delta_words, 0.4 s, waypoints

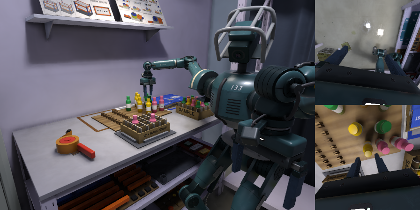R -68 346 1396, 1 100 -1, 75 0 66, 42. L 216 273 340, 0 100 0, -46 0 89, 110. Base. Camera 512, 0 29 96, 100 0 0

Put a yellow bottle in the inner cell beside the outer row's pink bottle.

R down 47 away 4 tipaway 0 L right 0 B500500500
